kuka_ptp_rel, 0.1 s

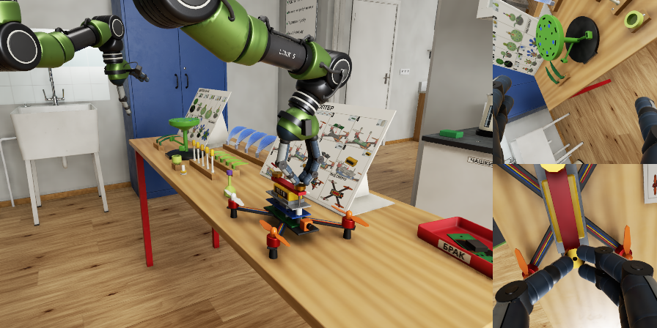R joints 2 28 50 11 -112 19, 565 -218 920, 7 -3 -100, 94 -33 8, 4, tips 0 -10 145, 12 11 146, -12 10 147. L joints 34 0 109 0 -103 0, 481 494 1065, 59 41 -70, -58 -39 -72, 126, tips 0 75 145, 12 -74 147, -12 -74 147. Torso joints 830. Base. Camera 52 -688 1148, 59 76 -27, 79 -62 -1

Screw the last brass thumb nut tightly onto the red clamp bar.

R: PTP_REL {A1 1.07, A2 -1.53, A3 2.25, A4 4.96, A5 3.90, A6 10.33}
R: GRIP(7.4)
R: SET_thumb({thumb_x 0.0, thumb_y -1.8, thumb_z 0.3})
